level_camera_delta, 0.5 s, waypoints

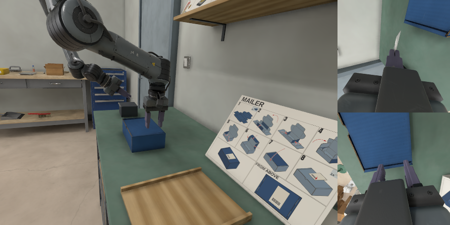R -47 278 743, -5 99 13, 92 0 39, 47. L -208 212 976, 76 57 32, -53 82 -22, 0. Base. Camera 395, 2 29 96, 100 -6 0

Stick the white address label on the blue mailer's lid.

R500500500 L577503344500498500499 B500500500
